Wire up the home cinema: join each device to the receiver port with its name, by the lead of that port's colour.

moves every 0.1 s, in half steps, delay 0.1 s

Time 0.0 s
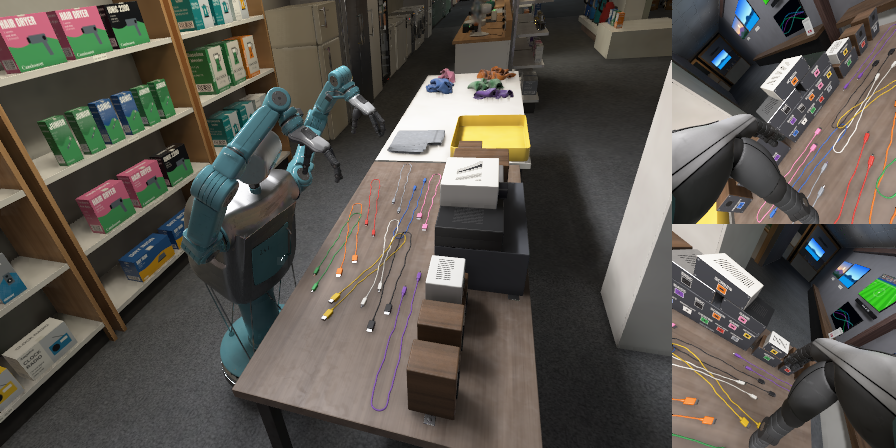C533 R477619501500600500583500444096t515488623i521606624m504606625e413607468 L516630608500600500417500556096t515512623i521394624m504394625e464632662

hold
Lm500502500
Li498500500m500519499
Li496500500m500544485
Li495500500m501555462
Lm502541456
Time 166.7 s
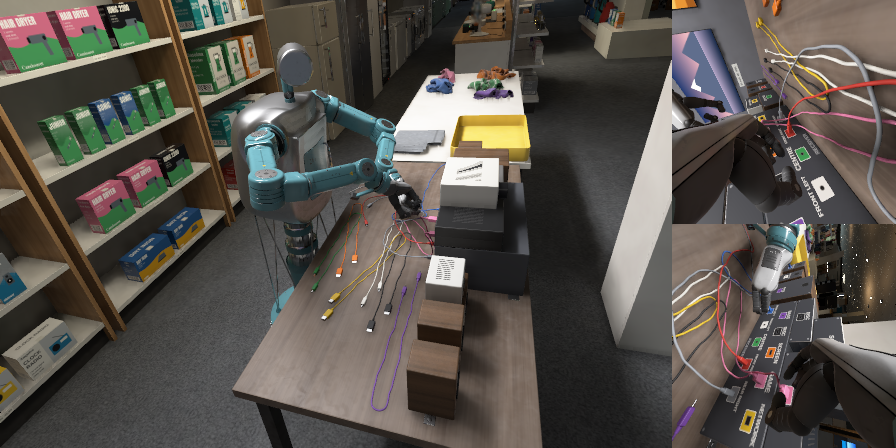C533 R540663504541581457572500569012t517528607i518567607m507543574e441614474 L558690558582552477527500596009t518470606i518436608m506457574e535650662

R418492426498560500500 L516478617504464524500e505474580
R418500428498560500500 L516480617502462528500e500472578
R418504428498560500500 L513480615500460528500e492472577
R418508428498560500500 L513478615498460528500
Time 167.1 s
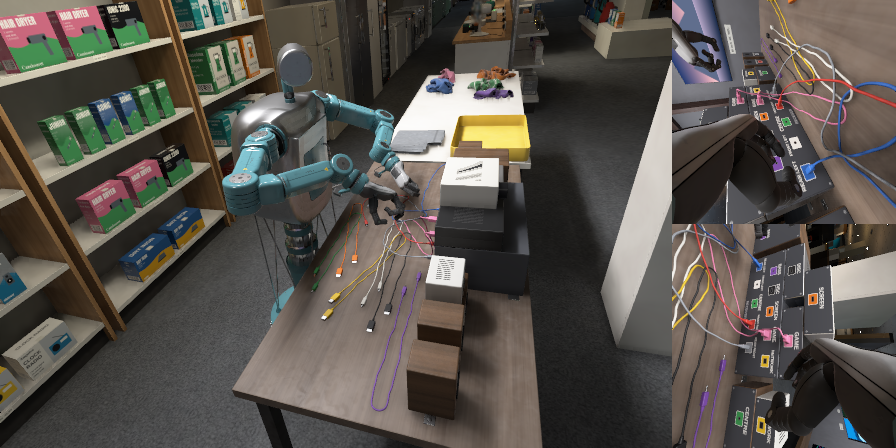C533 R522660488520580443595499532012t517528607i518567607m507543574e426614473 L561686584574567498503500600009t518470606i518436608m506457574e536645680

R418514428498558502500 L516478617498458528500
R420530430498558502500 L516480617496458528500
R422548430498560502500 L516478617492460529500
R431572437498558502500 L514478617490462527500
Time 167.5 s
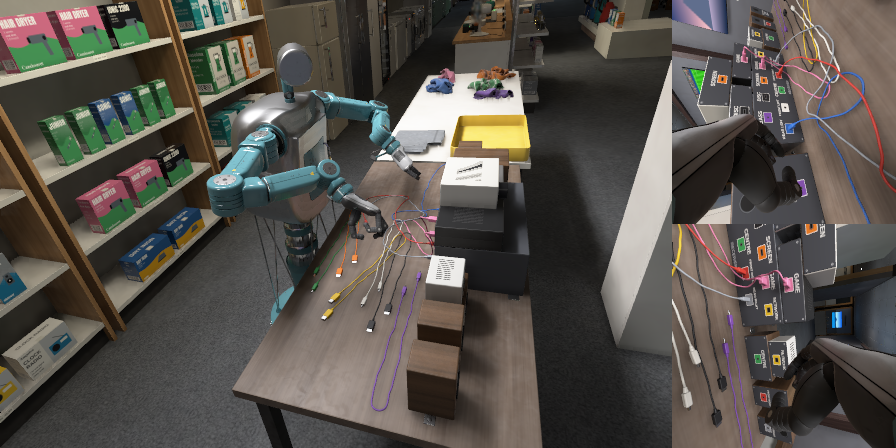C533 R503664472493579440599499489012t517528607i518567607m507543574e417615474 L563681609557581515473500596009t518470606i518436608m506457574e531638697

R442592449496554502500 L514478617490462525500
R455604462496548502500 L513480615490464523500
R465606471498542500500e550524496 L516480617490468521500
R476592478500532500500 L513480613489472517500
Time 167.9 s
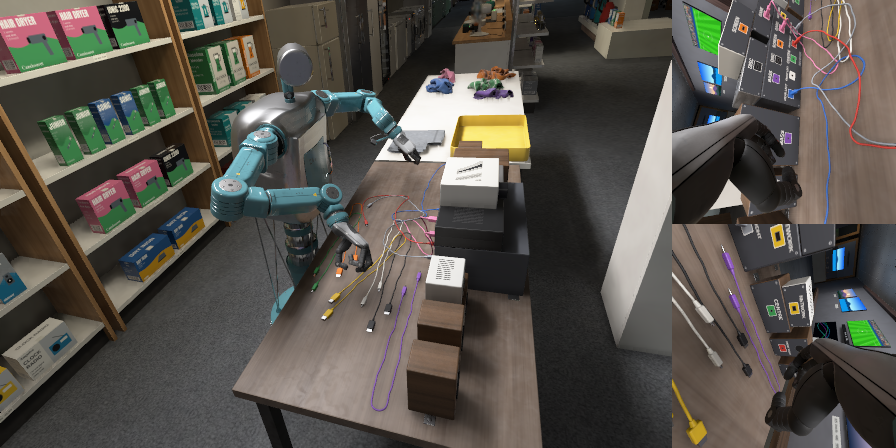C533 R489682461469578446587500450012t517528607i518567607m507543574e419618473 L564677635535591521448500585009t518470606i518436608m506457574e520628716

R485568485500520500500 L513480607491476513500
R489542493500510500500 L509484590493482511500
R496516496 L508486568495488506500
L503492540498494504500
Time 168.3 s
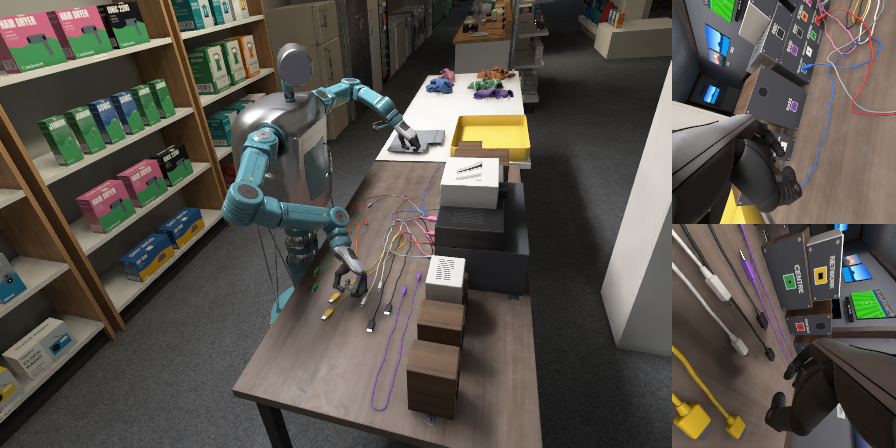C533 R485697457460578451577500436012t517528607i518567607m507543574e426622473 L566673657522596519434500575009t518470606i518436608m506457574e504616729

L501498516
L502500502500498500500
hold
hold
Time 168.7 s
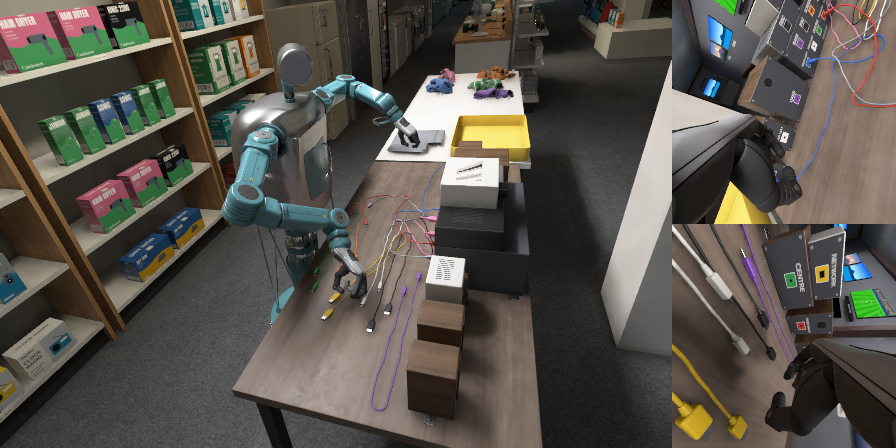C533 R485697457460578451577500436012t517528607i518567607m507543574e426622473 L566672662520596519432500573009t518470606i518436608m506457574e501614730

hold
hold
B498502500
B490508500
B479517500
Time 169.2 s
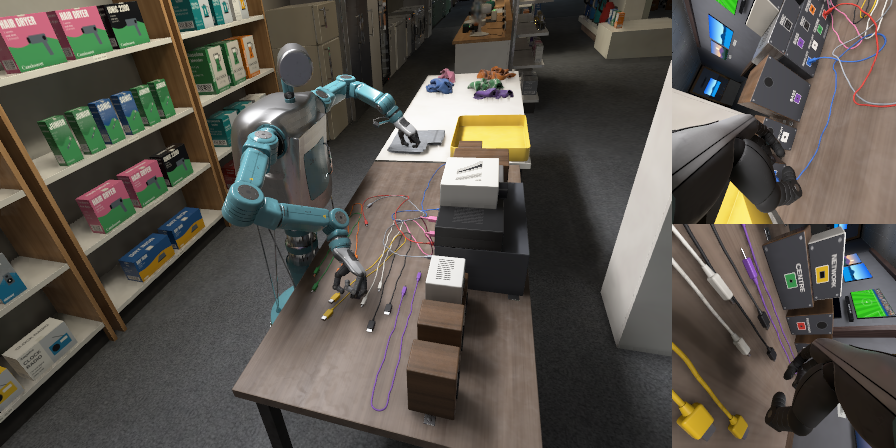C533 R484698458460578452577500436012t517528607i518567607m507543574e425622474 L566672663520596519431500573009t518470606i518436608m506457574e501614731

B471525500
B470526500
B476520500
R502504498 B489509500
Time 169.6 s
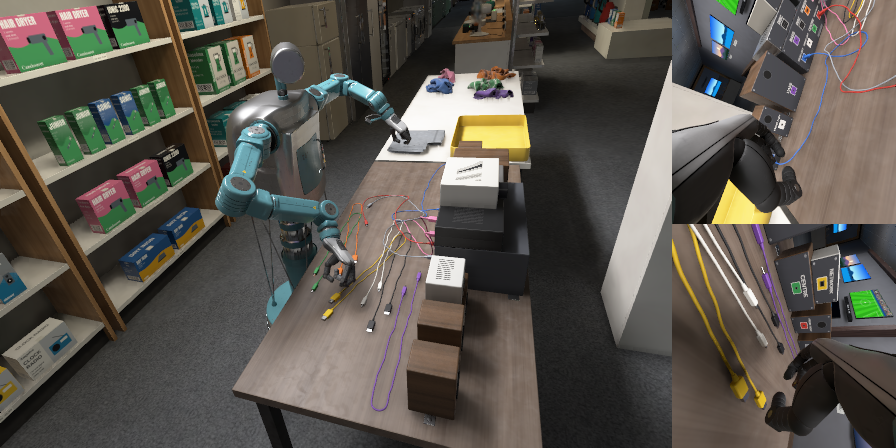C533 R476697472460578451577499436012t517528607i518567607m507543574e418622486 L558672677520596519431500573009t518470606i518436608m506457574e494614743

hold
hold
hold
hold
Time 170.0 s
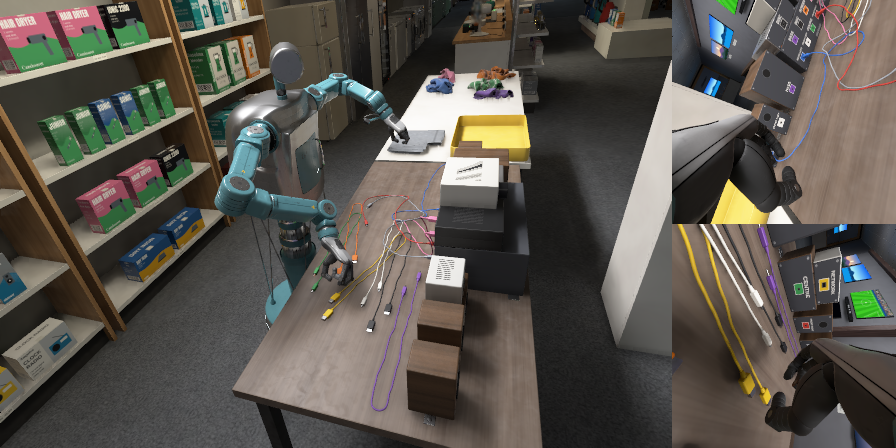C533 R476698473460578452577500436012t517528607i518567607m507543574e416622489 L557672678520596519431500573009t518470606i518436608m506457574e492614746

hold
hold
hold
hold
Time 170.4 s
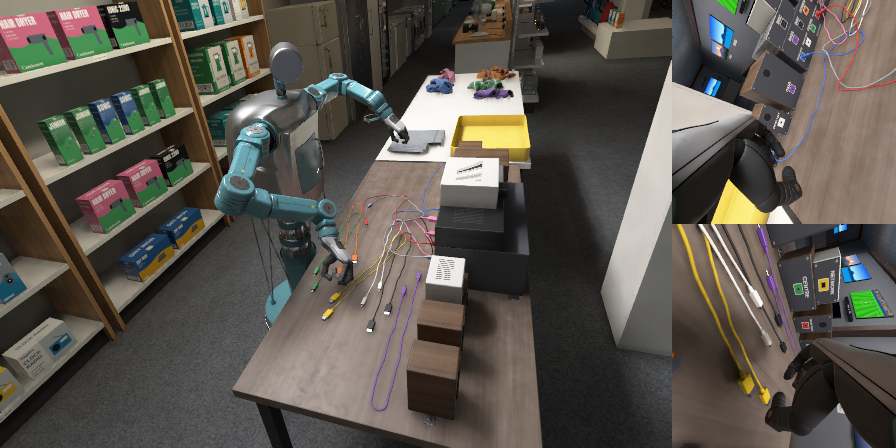C533 R476697473460578451577500436012t517528607i518567607m507543574e417622489 L557672678520596519431500573009t518470606i518436608m506457574e492614746

hold
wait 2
R498514500500498500500t500498500i500501501
R498532500500494500500
R498544500500492500500i500501500
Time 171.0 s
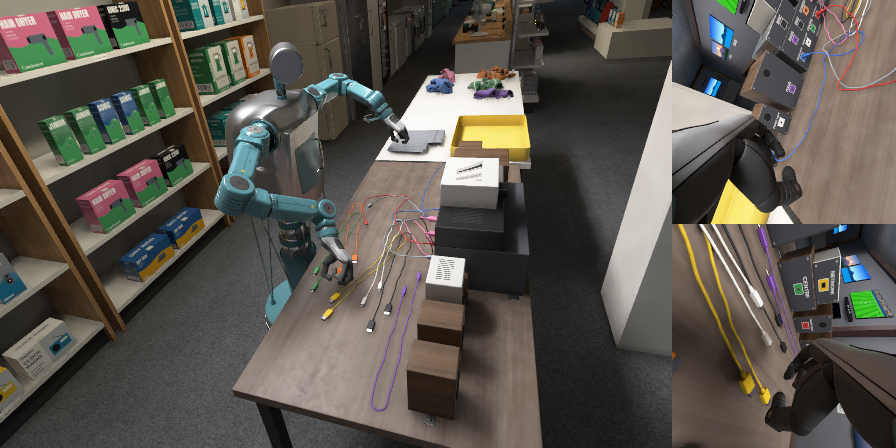C533 R475698473461578451577500437012t517528607i518567608m507543574e417623489 L557672678520596519431500573009t518470606i518436608m506457574e492614746

R498546500500490500500
R498544500
R500540500500496500500
R500532500
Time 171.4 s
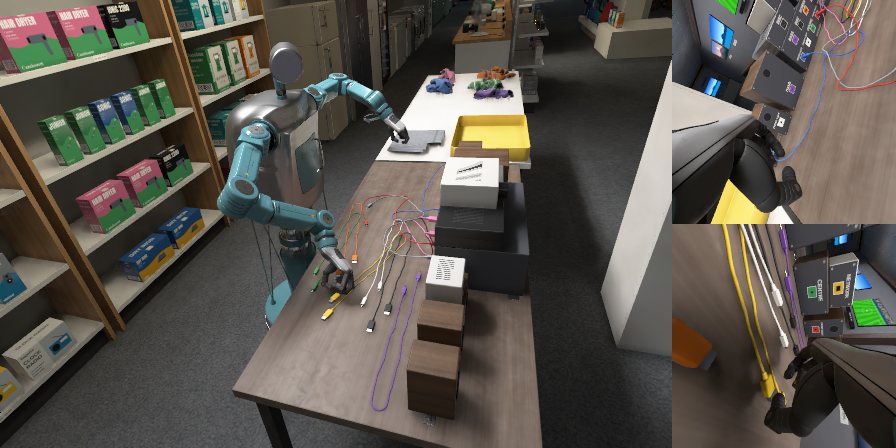C533 R475708473463578449581500441014t517526607i518568608m507543574e419626489 L557672678520596519431500573009t518470606i518436608m506457574e492614746

R500522500
R500512500
hold
hold
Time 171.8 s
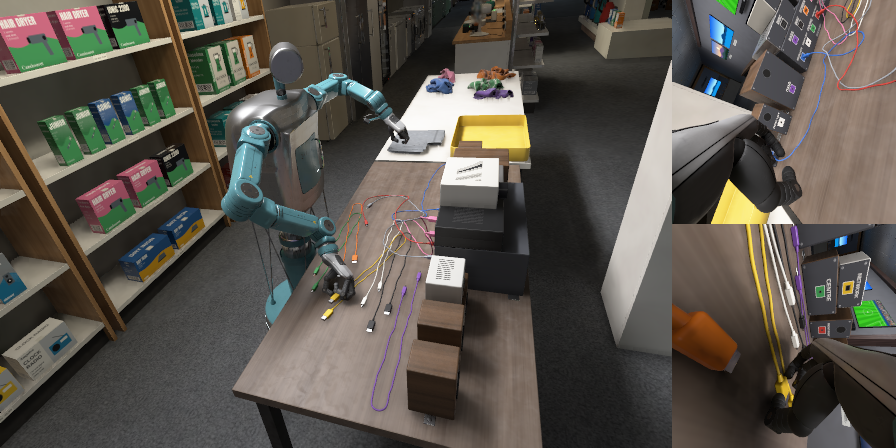C533 R475713473464578448581499442014t517526607i517567607m507543574e421628490 L557672678520596519431500573009t518470606i518436608m506457574e492614746

Rt500503500i500498501
R498502500t500505500i500496501
hold
Ri500495500
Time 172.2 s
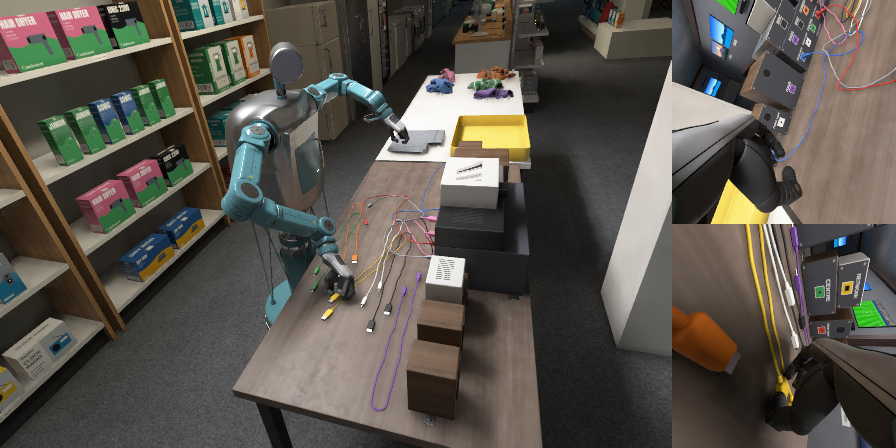C533 R475713473464578448582499442010t517529607i517566608m507543574e420628490 L557672678520596519431500573009t518470606i518436608m506457574e492614746

R496502500t500502500i501494500
R496498500
R496478500i500497500
R500452502500496502500t501509495i502489494m500500499
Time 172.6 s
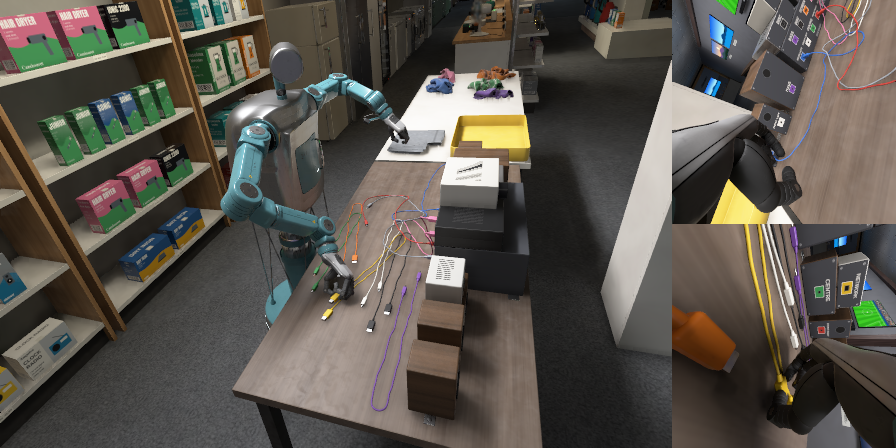C533 R475712473464578449581500442007t517531607i518562609m507543574e420628490 L557672678520596519431500573009t518470606i518436608m506457574e492614746

R507424507500482500500t502520488i504480487m500500497
R511408515500470500500t504528481i506474480
R516404523500460500500m500500497
R521408530500454500500t504528481i506473480m500500497
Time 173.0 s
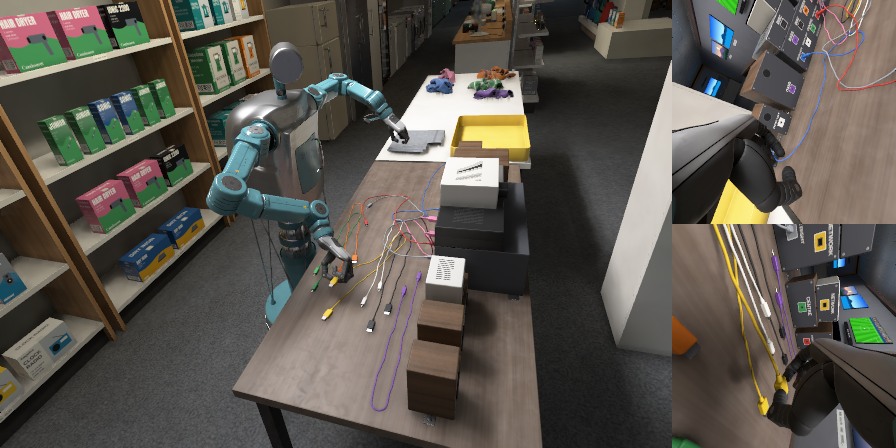C533 R477695475472578444590500456005t518532607i519561608m507543572e411622489 L557672678520596519431500573009t518470606i518436608m506457574e492614746

R527416536500452500500m500500497
R531426542500450500500i506473479m500500497
R534438545500450500500
R536446549500450500500t503528480m500500497
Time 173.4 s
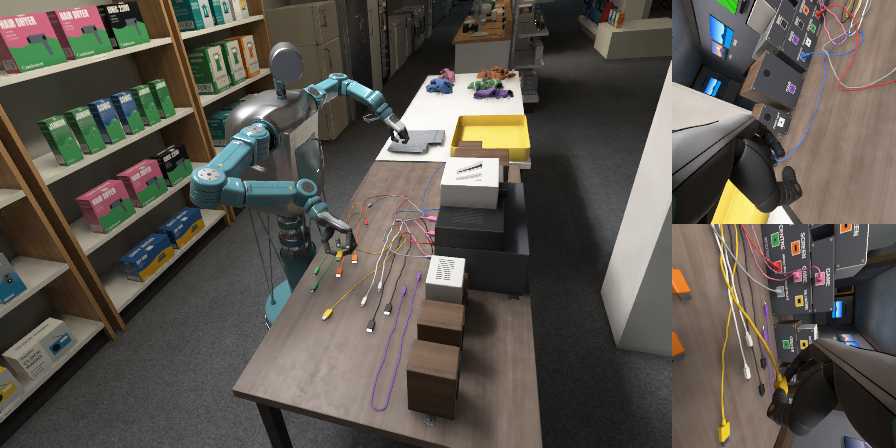C533 R484678483494578437600500491005t519533607i518562608m507543568e399616491 L557672678520596519431500573009t518470606i518436608m506457574e492614746

R538454551500450500500
R540458553500450500500m500500497
R541464555500450500500
R541466555500450500500
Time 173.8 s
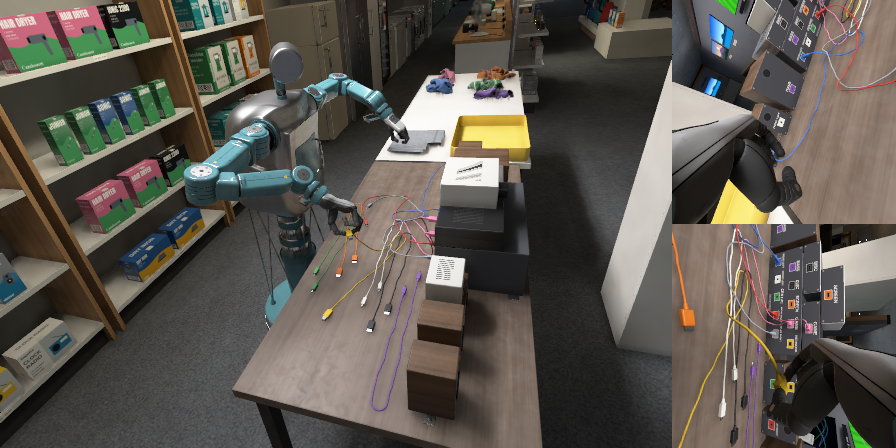C533 R493668495517578439596500527005t519533607i518562608m507544565e395614492 L557672678520596519431500573009t518470606i518436608m506457574e492614746

R543466555500450500500m500501499
R545466557500450500500
R545468561500450500500
R547470562500450500500
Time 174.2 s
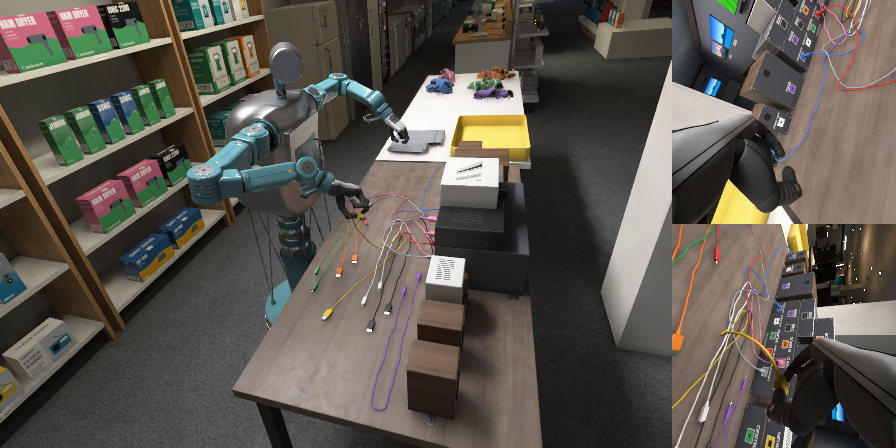C533 R503661508538578450580500560005t519533607i518562608m507544563e399614491 L557672678520596519431500573009t518470606i518436608m506457574e492614746

R552474568500448500500
R556480574500450500500e571496486
R557494578500454500500
R554510574500460500500
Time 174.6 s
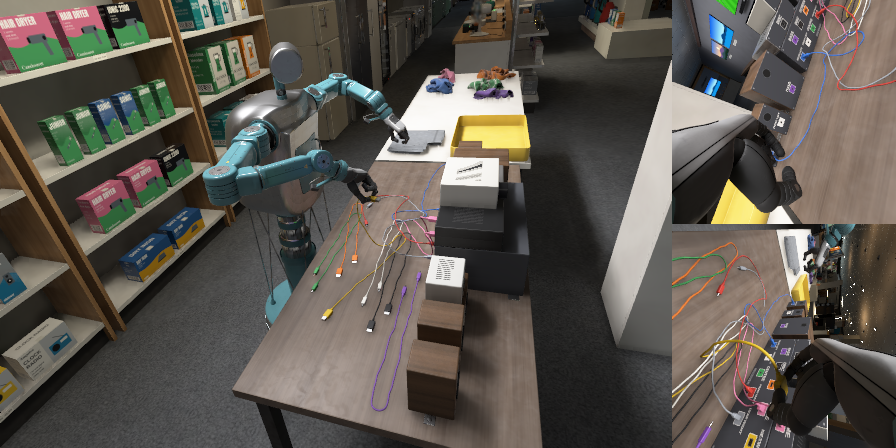C533 R515656523554577467553500585005t519533607i518562608m507544563e411614489 L557672678520596519431500573009t518470606i518436608m506457574e492614746

R543522559502470500500
R529524540500480500500
R514516521500490500500
hold
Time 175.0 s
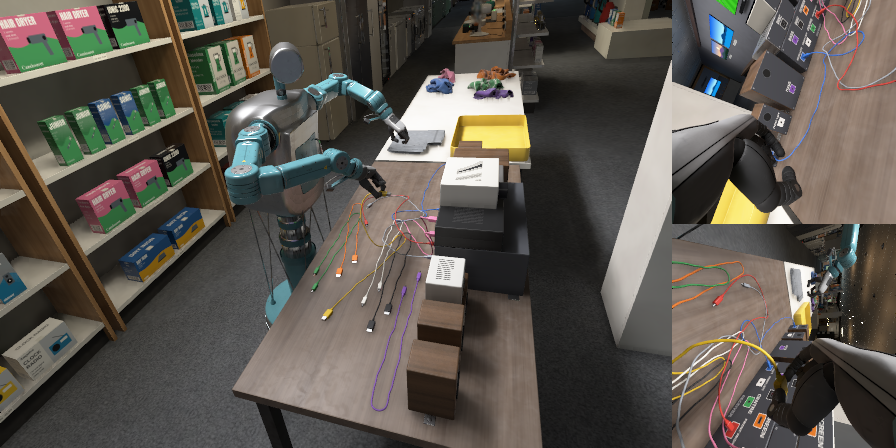C533 R523660535559578478534500594005t519533607i518562608m507544563e425615489 L557672678520596519431500573009t518470606i518436608m506457574e492614746

R500502500
hold
Rt502527479m500501499 B501499500
B505492500
B511479500
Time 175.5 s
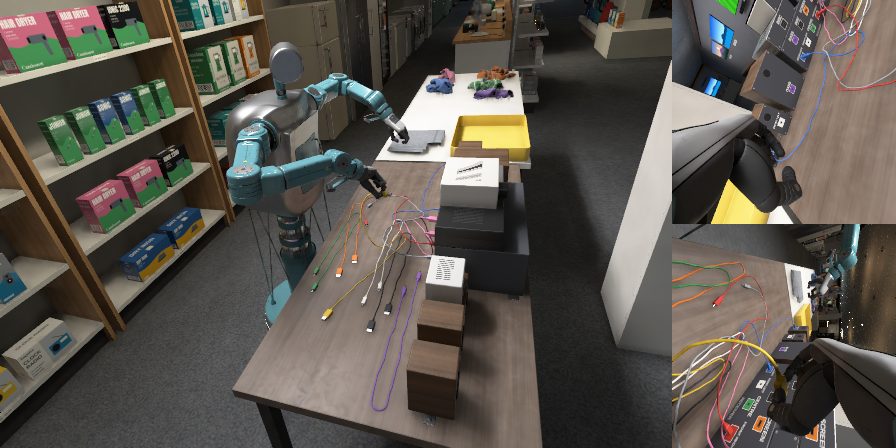C533 R523660535559578478534500594006t519533607i518562608m507545563e426615488 L557672678520596519431500573009t518470606i518436608m506457574e492614746

B518466500
B523458500
B525456501
B522460501
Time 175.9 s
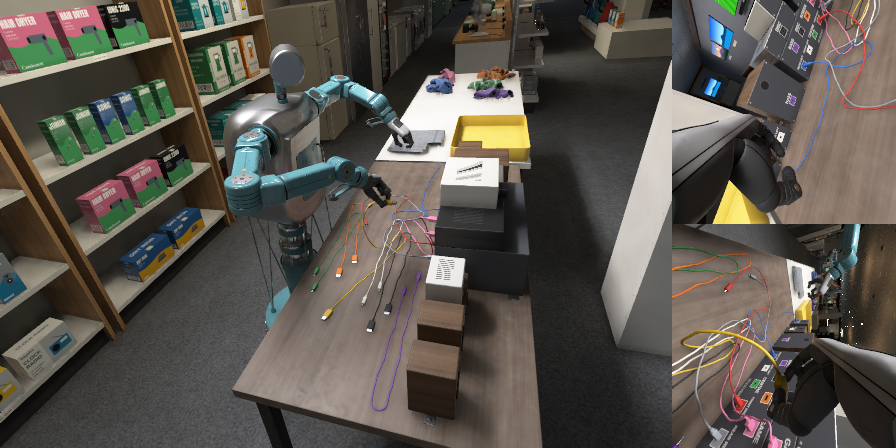C533 R526660518559578478534500594006t519533607i518562608m507545562e429615474 L560672660520596519431500573009t518470606i518436608m506457574e494614731

B516470500
B508485500
hold
hold
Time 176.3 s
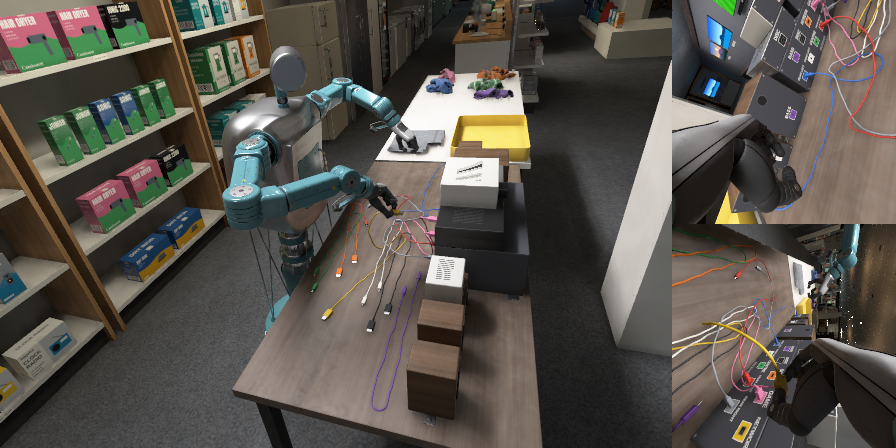C533 R528661505559578479534500594006t519533607i518562608m507545562e431615458 L562672647520596519431500573009t518470606i518436608m506457574e496614716

hold
hold
hold
hold
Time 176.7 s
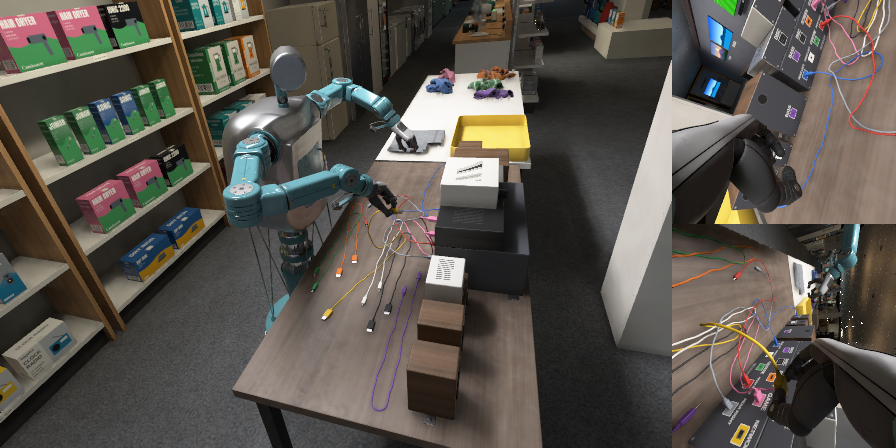C533 R528660506559578479534500594006t519533607i518562608m507545562e431615459 L562672649520596519431500573009t518470606i518436608m506457574e496614717

hold
hold
R502504498
R514518497
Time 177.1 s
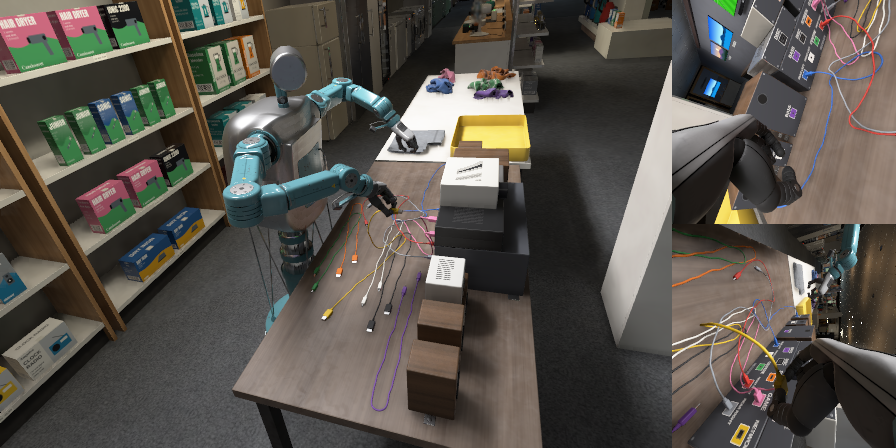C533 R528660506559578479534500594006t519533607i518562608m507545562e431615459 L562672649520596519431500573009t518470606i518436608m506457574e496614717

R528538494
R543556488
R549566486
R543558488
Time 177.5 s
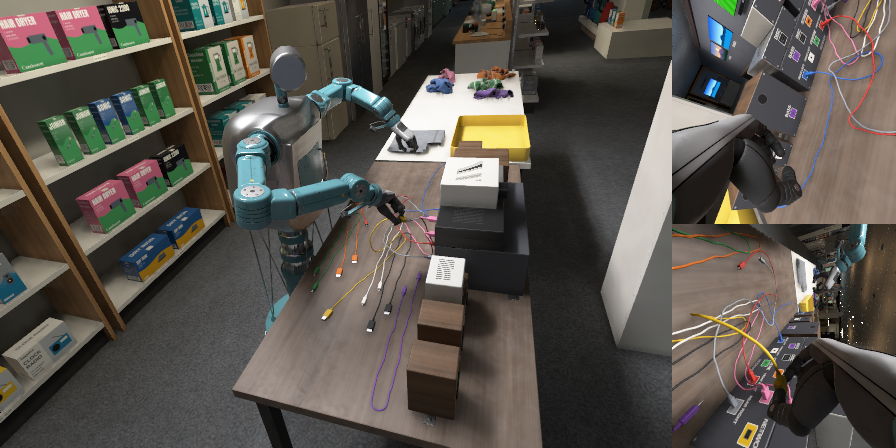C533 R535670504559578479534500594006t519533607i518562608m507545562e436618460 L562672649520596519431500573009t518470606i518436608m506457574e496614717

R531542491
R516520495
R504506498
R500500500
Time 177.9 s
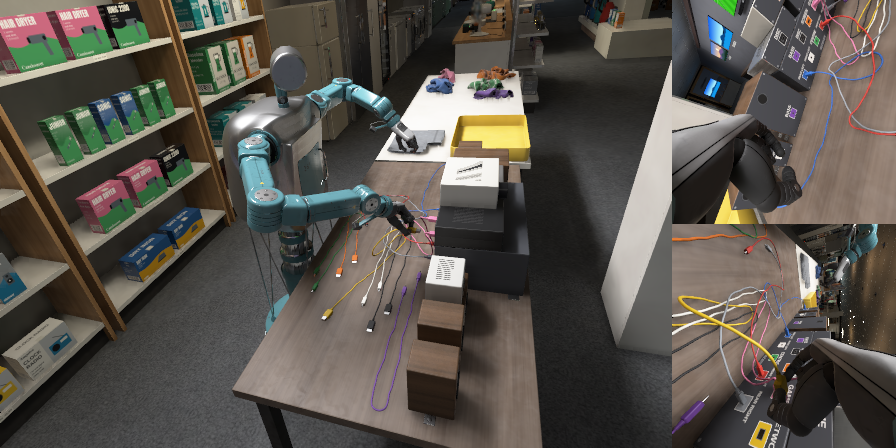C533 R541677503559578479534500594006t519533607i518562608m507545562e443622461 L562672649520596519431500573009t518470606i518436608m506457574e496614717

hold
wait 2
R503510490498498500500 L496500480502502498500t499506500i499494500
R506522479498496502500 L491498459504506496500t499511501i499489500
R510532471498496502500 L487498437505510494500t498515504i498485502
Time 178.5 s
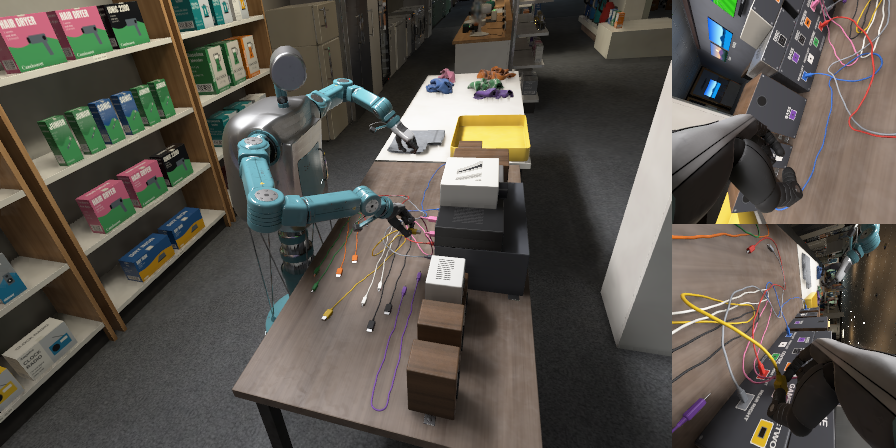C533 R541678501559578478533501594006t519533607i518562608m507545562e443622462 L561672646521596520432500573014t517473607i517433608m506457574e497614716

R511534467496494502500 L486498421507514491500t498511502
R515530469 L482498407509518489500
R522524472496496502500 L480498399509520487500
R526516478t501527479 L477498395511524485500
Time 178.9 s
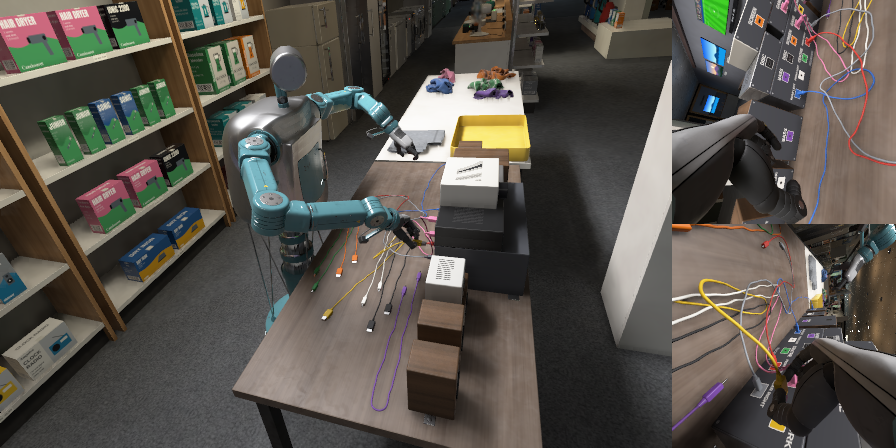C533 R544685495559578479530503595006t519533607i518562608m507545562e445625463 L558671629530593522441500581033t515486609i516420610m506456574e508622709

R527508484496498502500 L477498395510526481500e569542416
R521502490 L477498393510528479500e563538413
R518498495 L477498393510530479500
R514500495 L477498395508532477500
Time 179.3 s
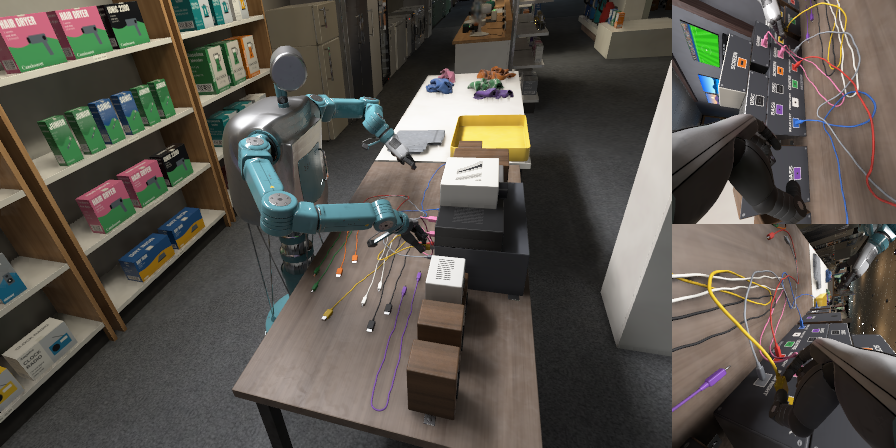C533 R549687492558578478528506596006t516533607i518562609m507545562e450627464 L555671606547586522457500590033t515486609i516420610m506456574e523632692

R510500495 L477498395508532475500
R510498495 L479498395506532475500
R512500495 L479498393504532476500
R512498495504502496500 L479498395504532474500e519512416
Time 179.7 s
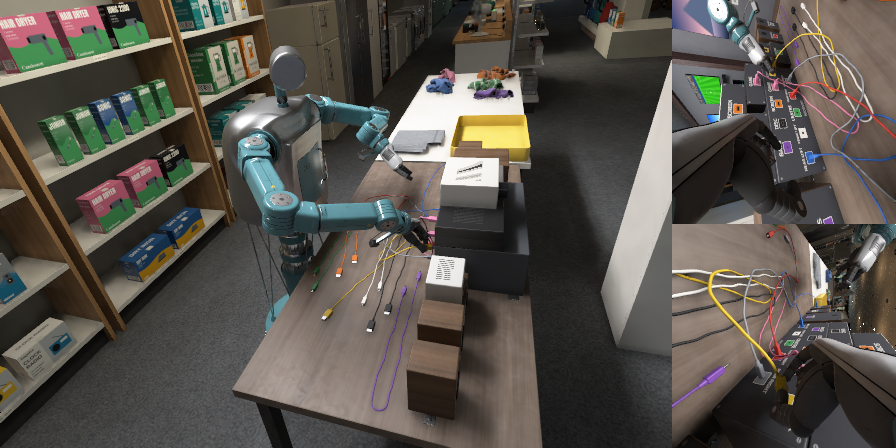C533 R550687492558579479528506596006t516533607i518562609m507545562e451628465 L551670583565575514480500598033t515486609i516420610m506456574e532639672

R514496497506502496500e502502502 L479500395502532474500e513506419
R514500497502502498500e508496501 L481500395500532474500e508506425
R514502497494500500500 L479500395498532476500
R514504495490500503500 L479500395498532476500
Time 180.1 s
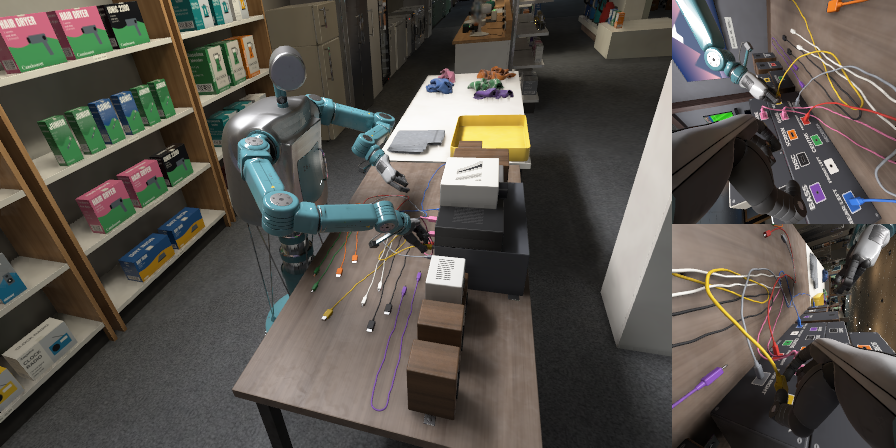C533 R550687492558579480528504596006t516533607i518562609m507545562e451628465 L546669559580560498503500600033t515486609i516420610m506456574e535641654

R511504491490502503500 L481500395496530478500
R509500489498502500500 L483500395494528480500
R505494492506500498500t503526481i506472478 L482502397494526480500e488500431
R507494493 L480510397495524482500e484500431
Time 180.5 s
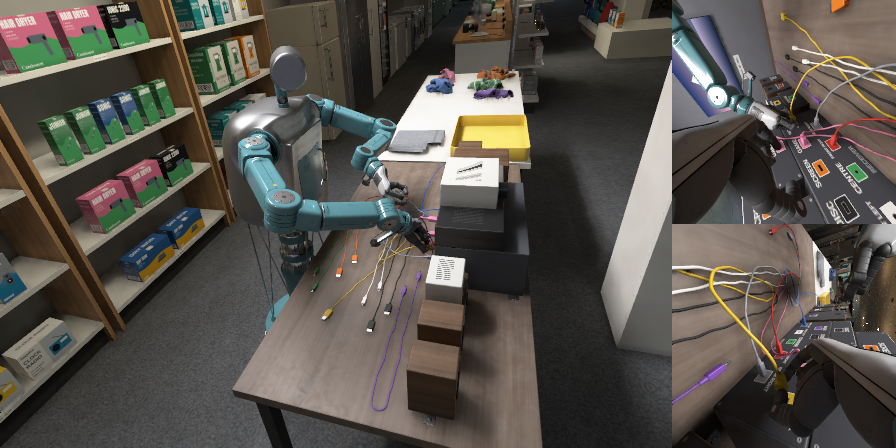C533 R551687491557579477528508596006t516533606i518562609m507545562e452627465 L543668536586546479524500597033t515486609i516420610m506456574e534643638

R510498499 L482520401495520486500e479508434
R510500501500502498500 L485530415495516488500e473518442
L488536429495512492500e472520452
L491532445496508496500
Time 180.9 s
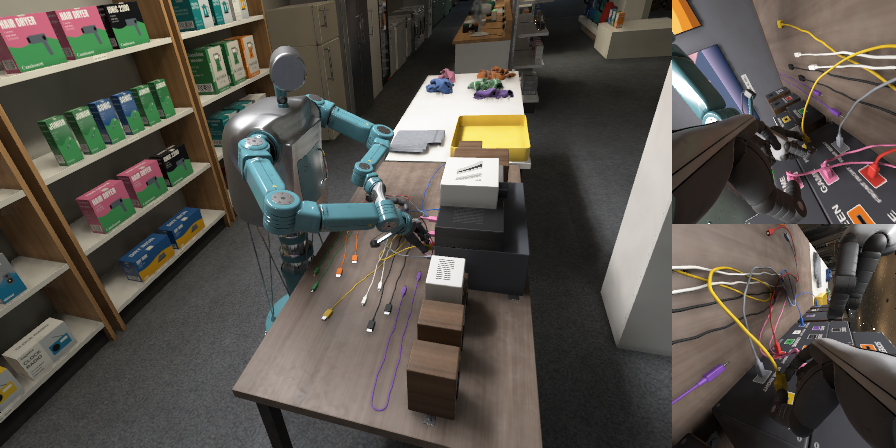C533 R551687491558579478528506596006t517533606i518562609m507545562e452627465 L539672516587535466537499593033t515486609i516420610m506456574e530645623

L495528460
L498516480
hold
L502502500
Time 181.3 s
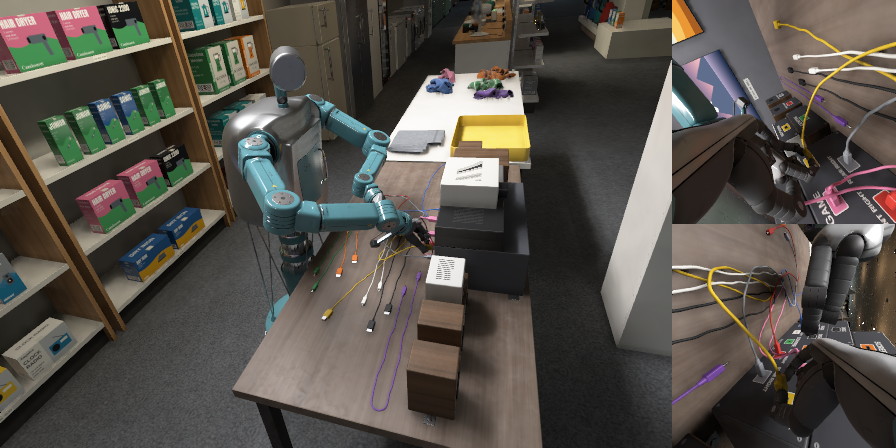C533 R551687491558579478528506596006t517533606i518562609m507545562e452627465 L537676508587534463539500592033t515486609i516420610m506456574e525648617

hold
hold
L497506482t501497498i501503498e487508485
L493512462502502500500t501495498i501505498e471518470
L496518450t501495498i501505498
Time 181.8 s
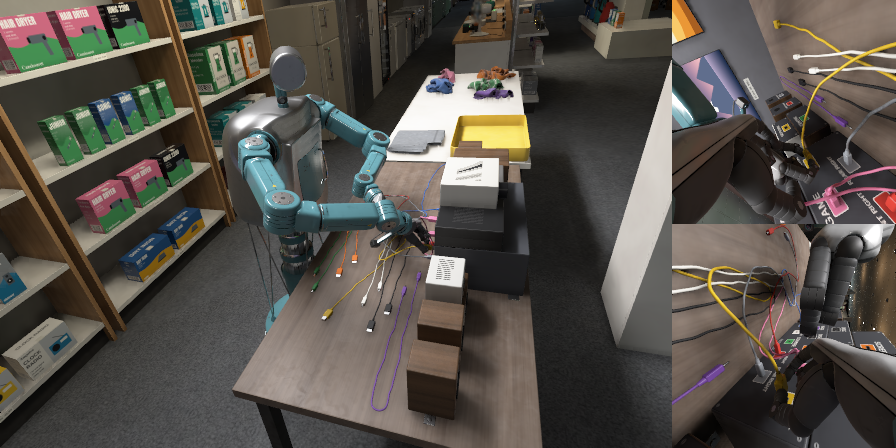C533 R551687491558579478528506596006t517533606i518562609m507545562e452627465 L537677507587534463539500592032t515486608i516421609m506456574e524648615

L504520450500500502500i500504499
L517524457t500495500i500505500
L527528468t500496500i500505500
L532526479i501505500
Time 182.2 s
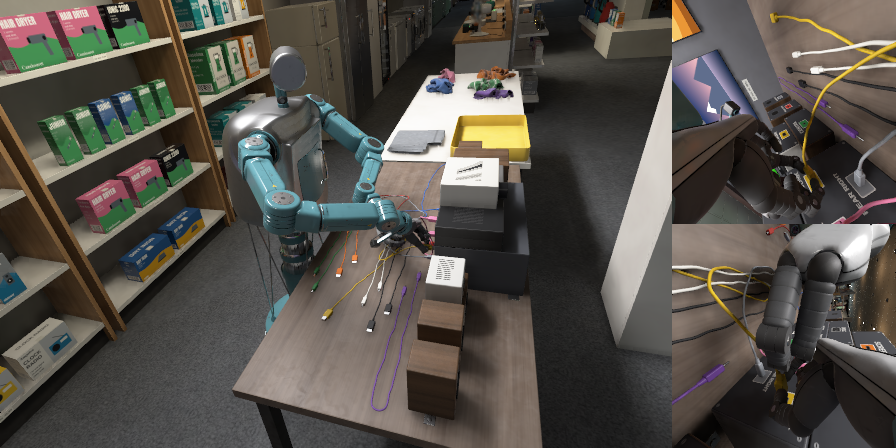C533 R551687491558579478528506596006t517533606i518562609m507545562e452627465 L538681497586535463539500592024t516480607i516427607m506456574e517650607

L529522488t501498500i501505500
L523516492i501505500
L518512495t501497500i500505501
Lt500497500i500505501
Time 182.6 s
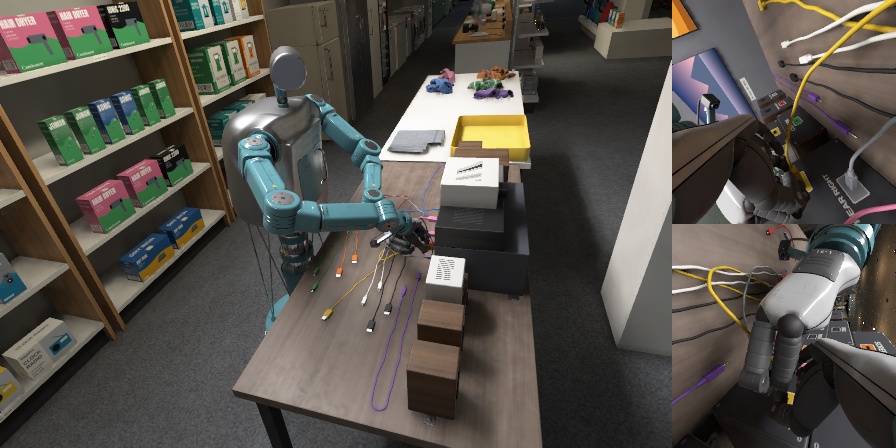C533 R551687491558579478528506596006t517533606i518562609m507545562e452627465 L544685494586535463539500592017t517477607i518433607m506456574e514651603

Lt500496500i500505500
L502502500t501496500i501506500
L504502500t501496500i501506500
R510498497 L506500498t501496500i501505500
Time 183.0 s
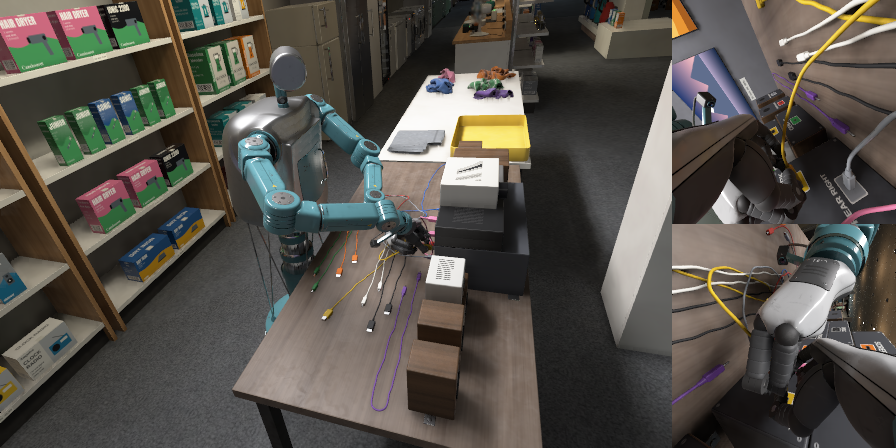C533 R551687491558579478528506596006t517533606i518562609m507545562e452627465 L544686493586535463539500592010t517472607i518439608m506456574e513651603

L508500497t500496500i501506500
L510502497t500496499i501506499
L510502497t499496499
R512498497 L510500495t500496500i501505499
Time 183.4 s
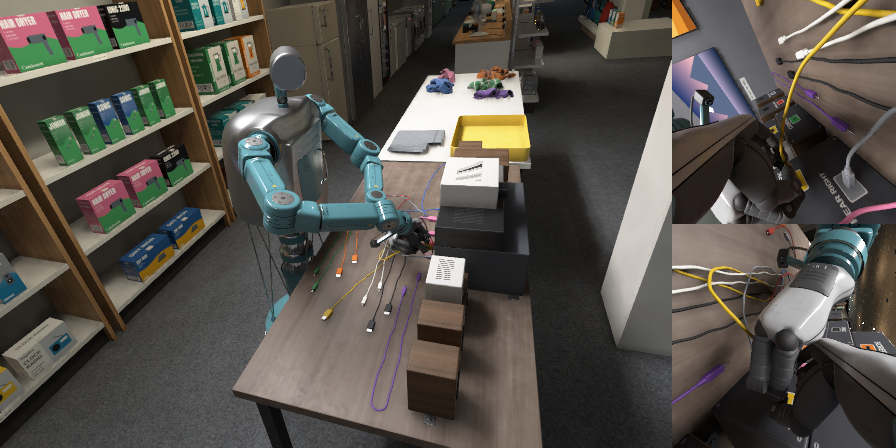C533 R551687491558579478528506596006t517533606i518562609m507545562e452627465 L546686493586535463539500592001t518467607i519446608m506456574e513650602

L512500497t500501500i499500500
L514500497t501489494i501510493m500500499
R512500495 L516502497t503478486i504519485m500500497
L518502495t504471480i506525478
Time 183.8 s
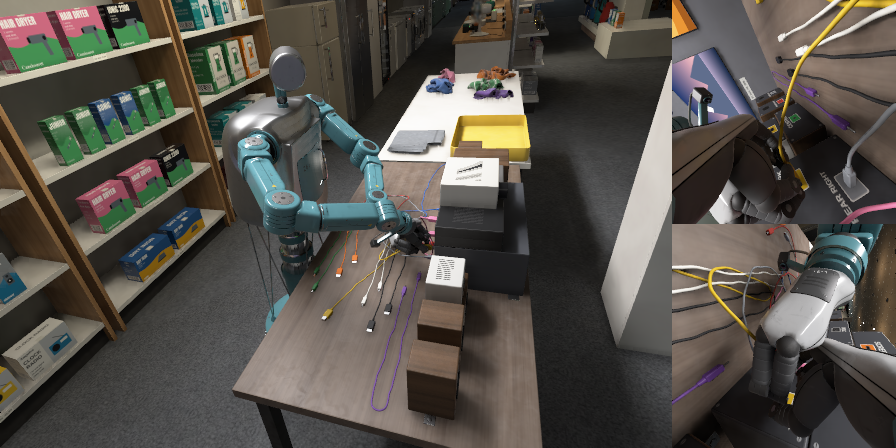C533 R551687491558579478528506596006t517533606i518562609m507545562e452627465 L546686492586535463540500592000t518467606i520448608m506456574e513650601

R514500497 L520502494m500500497
L522502496i506526477m500500497
Lt504472479m500500497
Lt504472479i507527476m500500497
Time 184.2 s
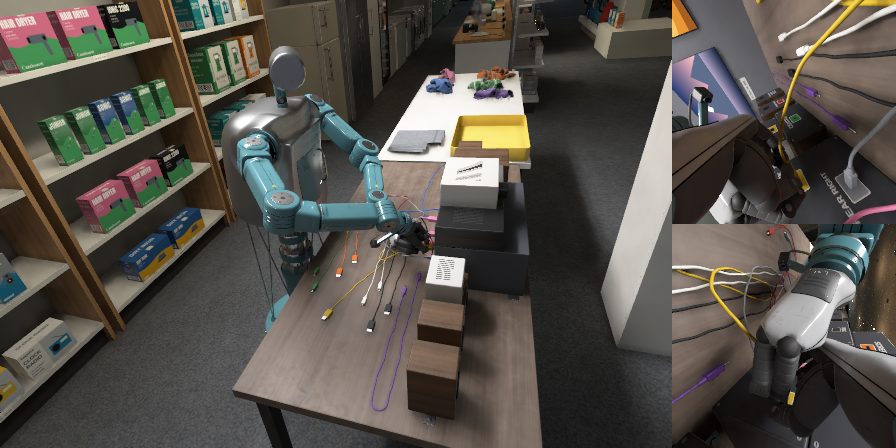C533 R551687491558578478528506596006t516533607i519562609m507545562e452628465 L546686492586535463540500592000t518465606i519447608m506456570e512650601

hold
R512500499t504527481i506472477 Lt504472479m500500497
R506500502 L512502501
R500500502 L504502504i507527475m500500497
R498500502 L500502502t504471478
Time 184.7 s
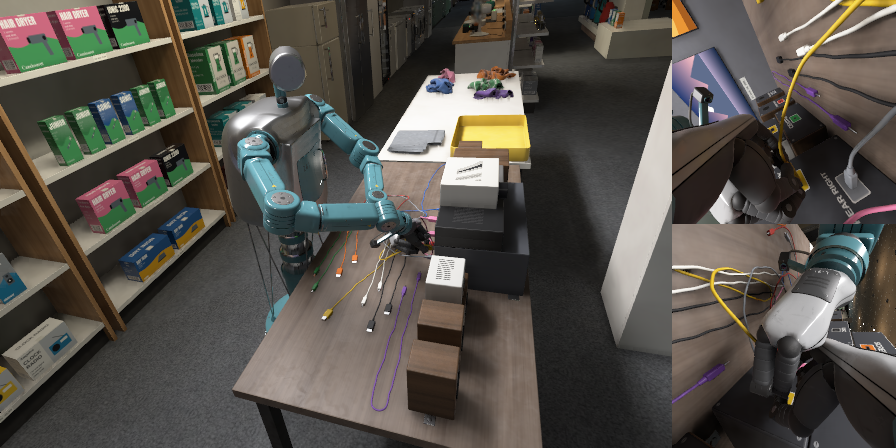C533 R551687491558578478528506596006t516533607i519562609m507545562e452627465 L546686492586535463540500592000t518465607i519447609m506456566e512650601

R498498500
R500498498 L504500498i507528474m500499498
R504500498 L506500498
R504500500 L508502499
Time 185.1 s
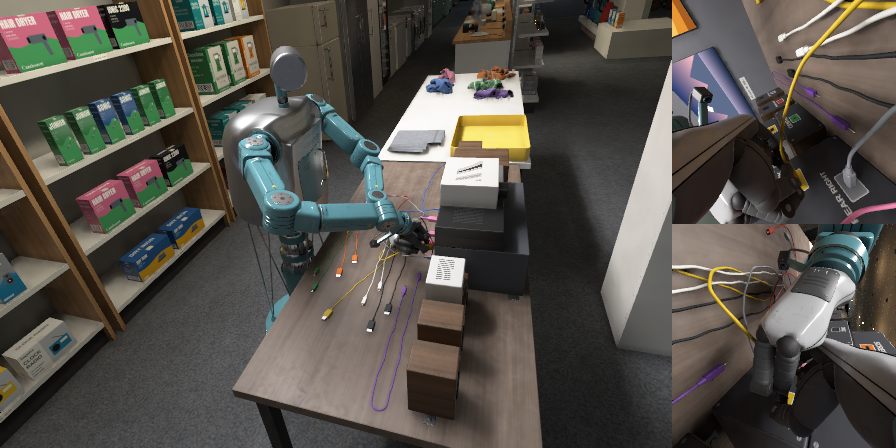C533 R551687491558578478529506596006t516533607i518562609m507545562e451627465 L546686492586535463539500592000t517465607i519447609m507456564e513650601

hold
R506498500 L508500499
L508500497
R506498498
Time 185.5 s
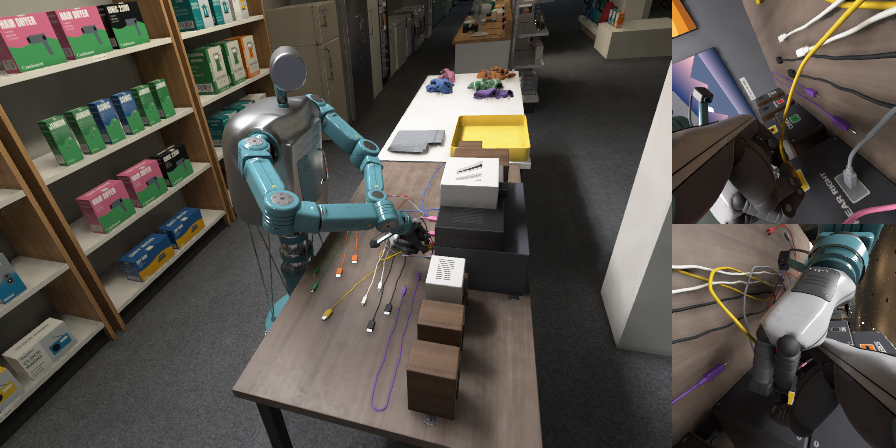C533 R551687491558578478529506596006t516533607i518562609m507545562e451627465 L546686492586535463540500592000t516464606i519447609m507455562e512650601

R506500496 L510502495
R506500498 L510504497
R508502499
R508500499 L512502499
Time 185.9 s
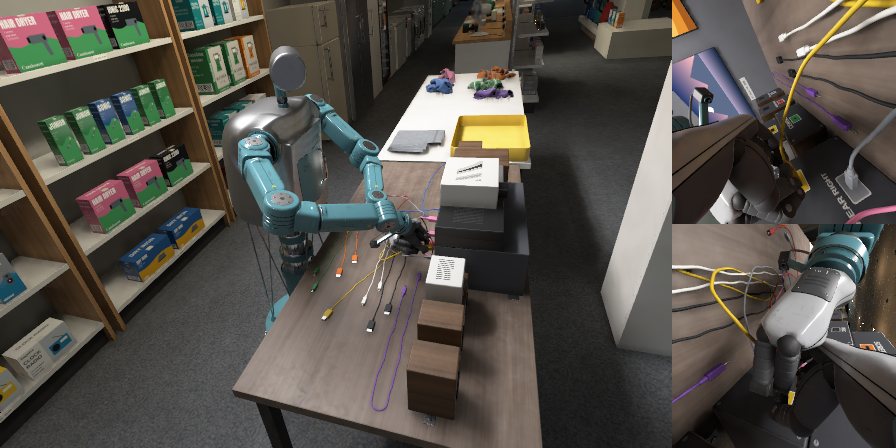C533 R551687491558578478528506596006t516533607i518562609m507545562e451628465 L546686492586535463540500592000t516464606i519447609m507455562e512650601

R510498497 L514500497
R512498497 L516500497
R514500497t505527482
hold
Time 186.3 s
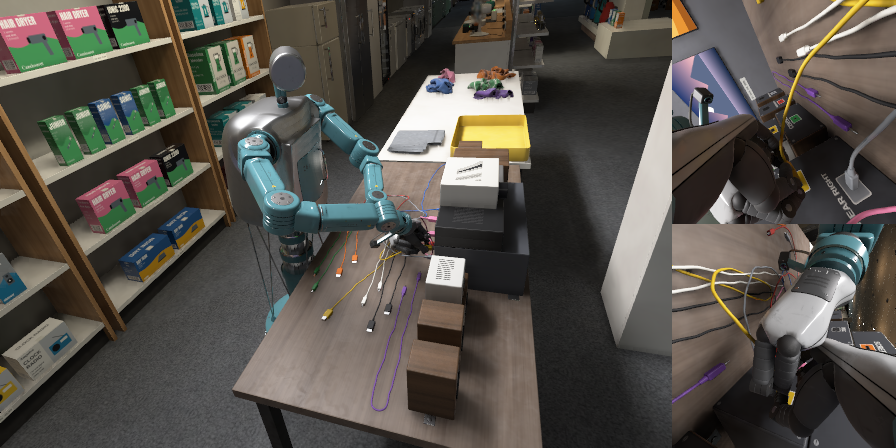C533 R551687491558578478528506596006t516533607i519562609m507545562e452628465 L546686492586535463540500592000t516464606i519446609m507455562e512650601

hold
R506500500 L510502501
R500500502 L504502504
R498498504 L502500504
